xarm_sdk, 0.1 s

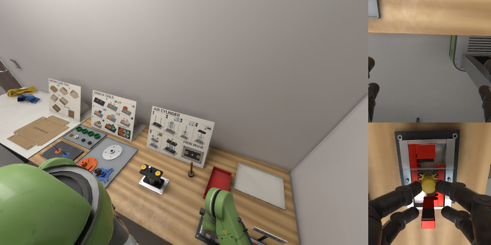R 291 -5 73, 0 0 -100, -100 1 0, 13, tips 18 -15 147, 18 14 147, -18 22 146, -18 -22 146. L 152 445 170, 0 0 -100, 0 -100 0, 126, tips 18 74 147, 18 -74 147, -18 -74 147, -18 74 147. Base. Camera 108 34 785, 69 30 -66, 40 -92 0
right.set_servo_cartesian([291.2, -5.3, 73.4, 179.9, -0.2, -90.3])
right.set_gripper_position(91)
right.move_thumb(17.8, -15.4, 146.8)
right.move_index(18.4, 14.0, 147.4)
right.move_middle(-18.4, 22.4, 146.4)
right.move_ring(-18.4, -22.2, 146.3)
left.set_servo_cartesian([152.4, 444.7, 169.6, -180.0, 0.0, 0.0])
left.set_gripper_position(850)
left.move_thumb(18.4, 74.0, 146.6)
left.move_index(18.4, -74.1, 146.5)
left.move_middle(-18.4, -74.1, 146.5)
left.move_ring(-18.4, 74.1, 146.5)
base.move(0.0, 0.0, 0.0)

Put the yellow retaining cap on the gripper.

right.set_servo_cartesian([291.7, -5.0, 69.5, 179.9, 0.0, -90.2])
right.set_gripper_position(3)
right.move_thumb(17.7, -7.3, 143.9)
right.move_index(18.4, 1.2, 142.8)
right.move_middle(-18.4, 22.0, 146.5)
right.move_ring(-18.4, -22.4, 146.4)
left.set_servo_cartesian([152.5, 444.7, 169.5, -179.9, 0.0, 0.0])
